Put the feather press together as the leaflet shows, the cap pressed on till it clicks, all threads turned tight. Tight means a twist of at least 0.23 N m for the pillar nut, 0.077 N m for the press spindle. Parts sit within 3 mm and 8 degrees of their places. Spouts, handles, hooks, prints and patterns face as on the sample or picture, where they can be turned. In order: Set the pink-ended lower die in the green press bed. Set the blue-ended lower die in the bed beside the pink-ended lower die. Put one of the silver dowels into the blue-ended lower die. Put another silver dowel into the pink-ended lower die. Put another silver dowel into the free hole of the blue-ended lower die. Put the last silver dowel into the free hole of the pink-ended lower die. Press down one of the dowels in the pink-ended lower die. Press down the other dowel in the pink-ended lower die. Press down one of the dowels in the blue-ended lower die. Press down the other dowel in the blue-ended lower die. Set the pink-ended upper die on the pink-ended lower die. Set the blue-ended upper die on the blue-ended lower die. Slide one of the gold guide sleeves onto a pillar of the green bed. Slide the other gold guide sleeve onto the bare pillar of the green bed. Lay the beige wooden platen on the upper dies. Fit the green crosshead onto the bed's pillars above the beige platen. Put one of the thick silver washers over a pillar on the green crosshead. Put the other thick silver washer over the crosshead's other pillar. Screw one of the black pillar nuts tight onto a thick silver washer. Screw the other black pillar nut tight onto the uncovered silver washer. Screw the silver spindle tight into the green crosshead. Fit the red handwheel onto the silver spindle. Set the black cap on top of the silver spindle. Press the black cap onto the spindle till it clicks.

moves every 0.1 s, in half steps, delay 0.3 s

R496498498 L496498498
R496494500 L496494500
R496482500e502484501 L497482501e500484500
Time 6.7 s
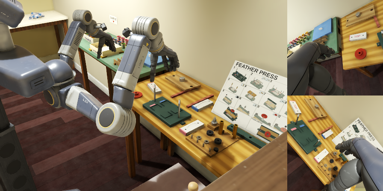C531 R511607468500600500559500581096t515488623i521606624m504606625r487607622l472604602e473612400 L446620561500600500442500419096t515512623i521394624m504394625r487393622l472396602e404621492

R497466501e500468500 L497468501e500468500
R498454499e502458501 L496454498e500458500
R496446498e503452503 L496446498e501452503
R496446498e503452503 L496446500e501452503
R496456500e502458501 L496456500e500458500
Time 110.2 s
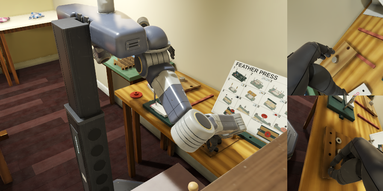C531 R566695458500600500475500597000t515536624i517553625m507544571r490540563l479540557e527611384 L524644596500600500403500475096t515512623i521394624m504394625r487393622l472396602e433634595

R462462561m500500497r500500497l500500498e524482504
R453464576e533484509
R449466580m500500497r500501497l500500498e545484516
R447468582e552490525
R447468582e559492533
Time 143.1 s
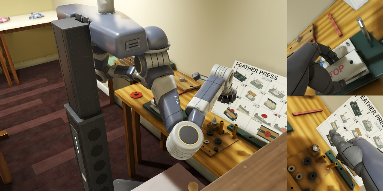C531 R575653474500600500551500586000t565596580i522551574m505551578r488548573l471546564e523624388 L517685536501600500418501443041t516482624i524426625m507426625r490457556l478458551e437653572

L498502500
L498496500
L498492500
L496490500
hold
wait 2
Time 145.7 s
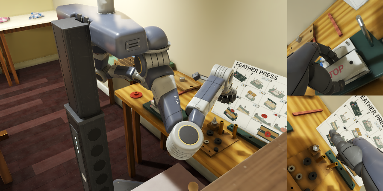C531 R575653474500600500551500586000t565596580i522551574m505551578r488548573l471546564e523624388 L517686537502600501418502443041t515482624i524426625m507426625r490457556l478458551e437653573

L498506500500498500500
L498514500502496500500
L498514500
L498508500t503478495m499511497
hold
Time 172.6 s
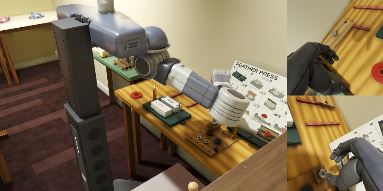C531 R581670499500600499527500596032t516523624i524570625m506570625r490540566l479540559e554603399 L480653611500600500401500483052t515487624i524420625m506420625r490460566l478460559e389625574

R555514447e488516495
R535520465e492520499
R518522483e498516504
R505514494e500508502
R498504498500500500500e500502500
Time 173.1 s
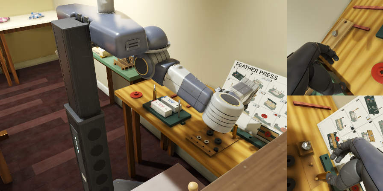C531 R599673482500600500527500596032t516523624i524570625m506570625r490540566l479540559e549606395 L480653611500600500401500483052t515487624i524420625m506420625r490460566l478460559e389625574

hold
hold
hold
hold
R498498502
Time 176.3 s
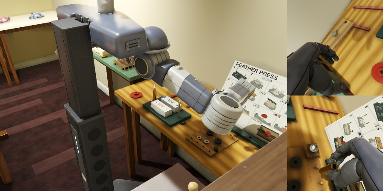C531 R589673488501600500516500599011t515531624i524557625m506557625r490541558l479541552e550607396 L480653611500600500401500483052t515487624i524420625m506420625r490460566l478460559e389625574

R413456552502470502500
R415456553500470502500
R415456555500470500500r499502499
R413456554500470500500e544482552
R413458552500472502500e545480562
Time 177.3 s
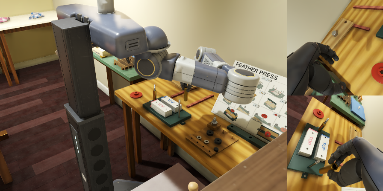C531 R542650518500600500461500592011t515531624i524557625m506557625r490543556l478542551e570595419 L480653612500600500401500483052t515487624i524420625m506420625r490460566l478460559e389625574

R496504500502498500500
hold
R500498498
hold
hold
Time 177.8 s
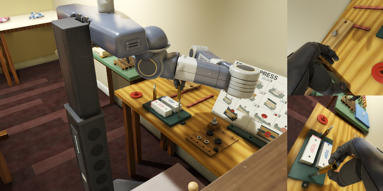C531 R538651520500600500458500591011t515531624i524557625m506557625r490543556l478542551e572595423 L480653612500600500401500483052t515487624i524420625m506420625r490460566l478460559e389625574

R500504498498500502500
R502508498496500502500
R500508498
R500506498
R500504498
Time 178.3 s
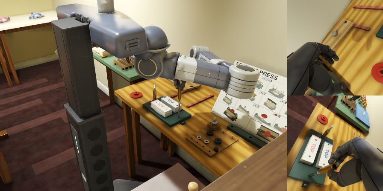C531 R538652520500600499458501591011t515531624i524557625m506557625r490543556l478542551e572595424 L480653612500600500401500483052t515487624i524420625m506420625r490460566l478460559e389625574

R500504498
R498504498
hold
R498500498
R498500498
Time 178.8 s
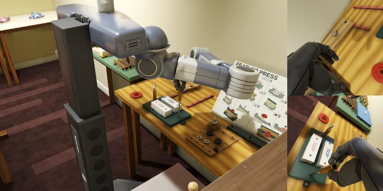C531 R539654520499600498458501591011t515531624i524557625m506557625r490543556l478542551e572596424 L480653612500600500401500483052t515487624i524420625m506420625r490460566l478460559e389625574

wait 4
Rt501511497i498494498m500496499
hold
hold
R500522496
R500548498498500500500
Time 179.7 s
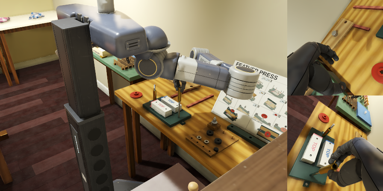C531 R539654520499600498458501591011t515531624i524557625m506557626r490543556l478542551e572597424 L480653612500600500401500483052t515487624i524420625m506420625r490460566l478460559e389625574

R500566498e497530508
R500576498e495534508
R498578498e493538505
R498570498e491538505
R498552498e494528503
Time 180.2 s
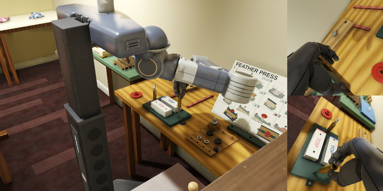C531 R539668520499600497458502591011t515531624i524557626m506558626r490543556l478542551e571603425 L480653612500600500401500483052t515487624i524420625m506420625r490460566l478460559e389625574

R498534498
R498520498
R500510498
hold
hold
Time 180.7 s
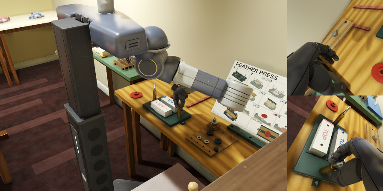C531 R539681520499600498458502591011t515531624i524557625m506557626r490543556l478542551e569610426 L480653612500600500401500483052t515487624i524420625m506420625r490460566l478460559e389625574

hold
Rt501508498i499496499 L524508502500496500500t500499500i500501500m500501500
R500500498t500503499i500498499m500499499 L549518508500492500500
R500500498t500499500i500501500m500501500 L573528515500486500500
R500498498t500498500i500502500m500502500 L589534516500482500500
R498486498t500497500i500504500m500504500 L595534516500480500500
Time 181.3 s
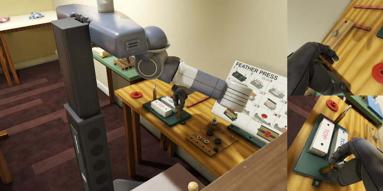C531 R539681520500600498458502591011t515531624i524557626m506557626r490543556l478542551e569610426 L483654612501600500402500481052t515487624i524420625m506420625r490460566l478460559e392626577

R498468498t500496500i500504500m500505500 L595534516502478500500
R498442498t500495500i500508500m500508500r500498504l501498502 L595534516502476498500e578512543
R500426496500502500500t500498500r500499503l501498505 L595534516502474498500
R515432491500508500500r500498507l500499504e504460482 L595536516502474498500
R533446485500516500500r500499504l500499503e497464470 L595536518502476498500
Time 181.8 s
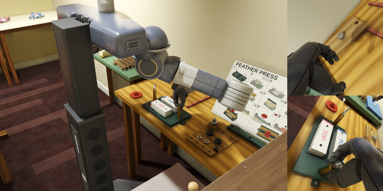C531 R539678520500600497458502591019t515528624i524561625m506561625r490543556l478542551e570609426 L505663617500600499406499466051t515486624i524420625m506421625r490460566l478460559e407629588

R555460471502526500500r500500504l500500502e482472450 L595534518502476500500
R566470456502534500500r500500502 L595534516500476500500
R565476448500538500500r500500502l501500502 L595532516502476498500
R559480445500538500500r500500502 L593532518502478498500e602492507
R553482444500536498500r500500502l500500502 L583530517502482498500e594486502
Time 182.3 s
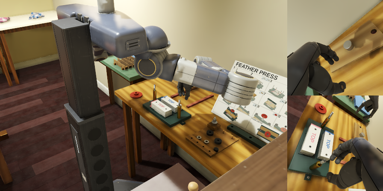C531 R548661516499600498473501596027t515525624i524567626m506567625r490541563l478539557e567598414 L534674623499600500417499444051t515486624i524420625m506421625r490460566l478460559e437631597

R549484442500536498500r500499501l500500502 L569528516502484498500e581486495
R546484440500538500500r500499501 L545526510500490498500
R542486437500538500500e450484449 L522522506500494498500
R538486433500536498500e446478451 L506510505
R532486429500536498500
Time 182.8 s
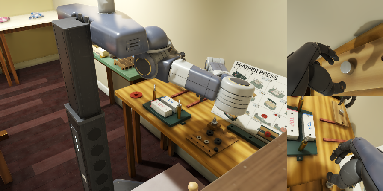C531 R564656501499600499508501600027t515525624i524567626m506567625r490541566l478539559e554594397 L556683627500600500428500431051t515486624i524420625m506421625r490460566l478460559e459629597

R529488424500536500500
R523490426500532500500
R514496437500524500500 L498500500
R506500454500518498500
R500502478
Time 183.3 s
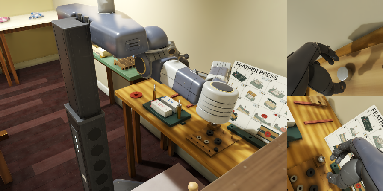C531 R574653482499600500542500591027t515525624i524567626m506567625r490540566l478539560e536590383 L558685627500600500429500429051t515486624i524420625m506421625r490460566l478460559e461629597

R497500494
Re506490503
hold
hold
hold
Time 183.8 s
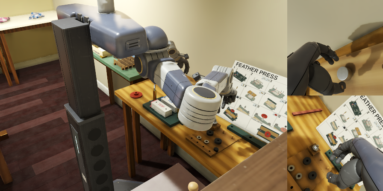C531 R575653473500600500551500586027t515525624i524567626m506567625r490540566l478539560e529589380 L558685627500600500429500429051t515486624i524420625m506421625r490460566l478460559e461629597

hold
hold
R498498502
hold
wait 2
L498514498t500495500i500505500m500505500
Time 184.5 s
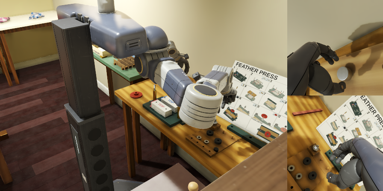C531 R575653474500600500551500586027t515525624i524567626m506567625r490540566l478539560e530589381 L558685627500600500429500429051t515486624i524420625m506421625r490460566l478460559e461629597

L498528498
L498532498i500505500m500505500
L498528500t500496500i500505500m500505500
L498522500t500496500i500505500m500505500
L498514500t500496500i500505500m500505500
L496506498t500496500i500506500m500502500
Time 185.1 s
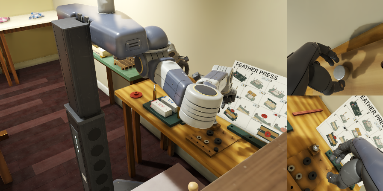C531 R575653474500600500551500586027t515525624i524567626m506567625r490540566l478539560e530589381 L558691627500600500429500429041t515481624i524426626m506426625r490460566l478460559e461631595

Lt500499500i500506500m500499500
Li500501500m500501500
L498502500t501489498i499505499m500507498r500500499l501500499
Lt501480495i499509497m500511497r500500497l501500497
Lt501482495i499508497m500508497
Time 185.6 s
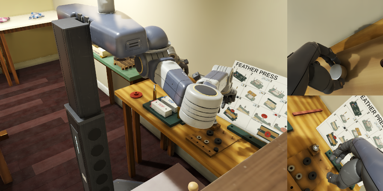C531 R575653474500600500551500586027t515525624i524567626m506567625r490540566l478539560e530589381 L558694627500600500429501429033t515479625i524432626m506429626r490460566l478460559e462632594

Lt502480495i499509497m500509497r500500497
Lr500500497l500500498
L498496498t502479495m499510497l500500498
L497482486t502479494i498510497m499510496r500500497l501499498
L497464470t502478494m499511496r500500497l501499498
L491450443502498500500t502476493i498512497m500512496l500499498e485500507
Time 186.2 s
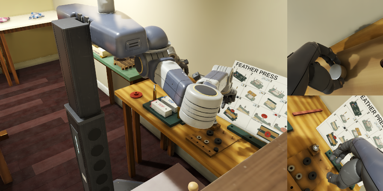C531 R575653474500600500551500586027t515525624i524567626m506567625r490540566l478539560e530589381 L558694627500600500429500429030t515477624i524433625m507431625r490460561l479460556e462632594

L481442420502496502500t502473491i498513496m500513495r500499498l500500498
L476440408502496502500l500500498
L472444405502496500500r499499499l500499498
L468448405500496500500r499499499e495508493
L464450404500494502500e501504494
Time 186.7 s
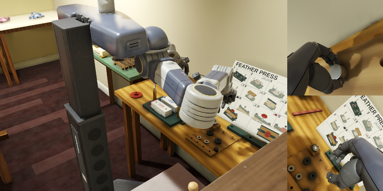C531 R575653474500600500551500586027t515525624i524567626m506567625r490540566l478539560e530589381 L556683613500600501430501428029t515476624i524433625m506431625r491459558l479459552e457634594

L462450406502494502500e509504493
L460452404502496502500r500498499e517506491
L458454404500496502500e523506490
L458456404500496502500e531506487
L456460404502496502500e538506481
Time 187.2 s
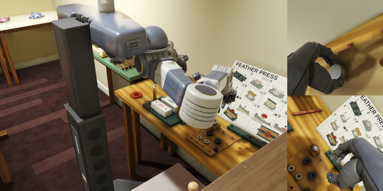C531 R575653474500600500551500586027t515525624i524567626m506567625r490540566l478539560e530589381 L547670587499600503434502425029t515476624i523433625m506431625r490458557l478458551e457636592

L454464406502494502500e544504478
L461474422e540504479
L467482439500498502500e535496487
L473484445e547456516
L471486445500498502500e572398547
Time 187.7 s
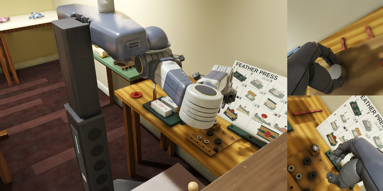C531 R575653474500600500551500586027t515525624i524567626m506567625r490540566l478539560e530589381 L537660564499600504437502422029t515476624i523433625m506431625r490457556l478458551e464638588

L461494438e591366538
L459502438502496502500e589382510
L470514455e561426493
L482520476e529466493
L493512493e508488499
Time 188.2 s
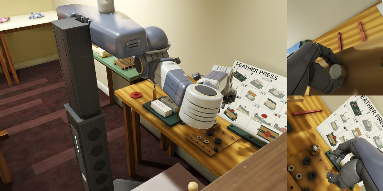C531 R575653474500600500551500586027t515525624i524567626m506567625r490540566l478539560e530589381 L527657546498600504439502421029t515476624i523433625m506431625r490457556l478458551e485615593

Le500496502
L498498502
hold
L498502500
L498516500500502502500e504486502
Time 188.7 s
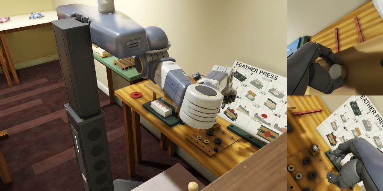C531 R575653474500600500551500586027t515525624i524567626m506567625r490540566l478539560e530589381 L524660541497600505440502420029t515476624i523433625m506431625r490457556l478458551e489610592

L500530502e510474503
L500536502e512474501
L498534500e510484497
L496526500e506492497
L496518500t501474491m500514495
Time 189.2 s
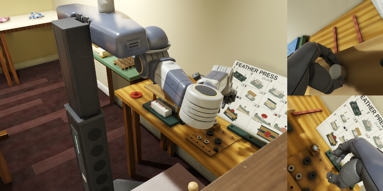C531 R575653474500600500551500586027t515525624i524567626m506567625r490540566l478539560e530589381 L525665542496600505439501421029t515476624i523433625m506431625r490457556l478458551e490607592

L498510502
L498506502
L496504500
L496504500
L498506500
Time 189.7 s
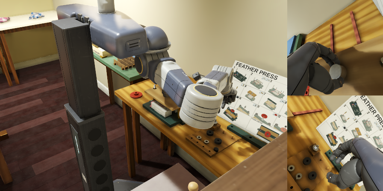C531 R575653474500600500551500586027t515525624i524567626m506567625r490540566l478539560e530589381 L525671541496600505439501421029t515476624i523433625m506431625r490457556l478458551e491606591

L498504500
hold
hold
L498498502
hold
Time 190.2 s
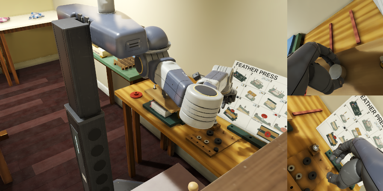C531 R575653474500600500551500586027t515525624i524567626m506567625r490540566l478539560e530589381 L525673541496600505439501421029t515476624i523433625m506431625r490457556l478458551e491607591

L498496502
L496494500
L496490500
L498490500
hold
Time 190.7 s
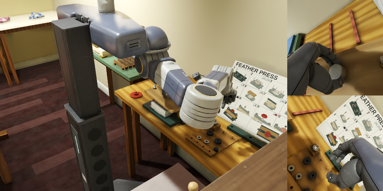C531 R575653474500600500551500586027t515525624i524567626m506567625r490540566l478539560e530589381 L525673541496600505439501421029t515476624i523433625m506431625r490457556l478458551e491607591

hold
L494494501496500496500
L492492501493500493500
L494496501
L496502502
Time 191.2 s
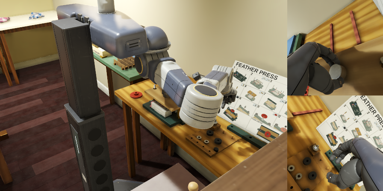C531 R575653474500600500551500586027t515525624i524567626m506567625r490540566l478539560e530589381 L525672541496600505439501421029t515476624i523433625m506431625r490457556l478458551e491607591

L498504500
L498506500
L498506500
L498504502
hold
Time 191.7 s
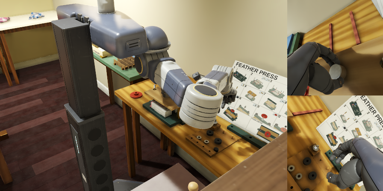C531 R575653474500600500551500586027t515525624i524567626m506567625r490540566l478539560e530589381 L524672542499600501439500421029t515476624i523433625m506431625r490457556l478458551e489607593

hold
hold
hold
hold
L498494500
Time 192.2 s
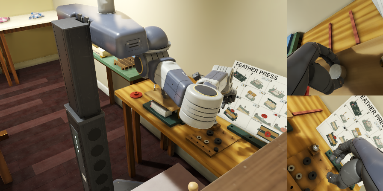C531 R575653474500600500551500586027t515525624i524567626m506567625r490540566l478539560e530589381 L524673542499600501439500421029t515476624i523433625m506431625r490457556l478458551e488608593

L496490500
L496490500e504490500
L498492500
hold
hold
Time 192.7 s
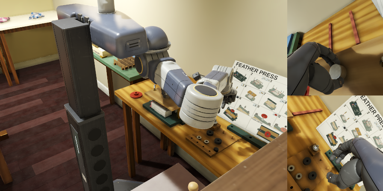C531 R575653474500600500551500586027t515525624i524567626m506567625r490540566l478539560e530589381 L524673542499600501439500421029t515476624i523433625m506431625r490457556l478458551e488608593

hold
L498494500504498502500
L498492500508498505500
hold
L498500500
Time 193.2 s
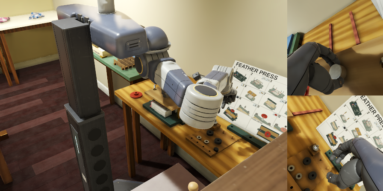C531 R575653474500600500551500586027t515525624i524567626m506567625r490540566l478539560e530589381 L524672541499600502439501421029t515476624i523433625m506431625r490457556l478458551e490607592

L498504500
L496506500
L496506500
L498504500
Lt503473491m499514494
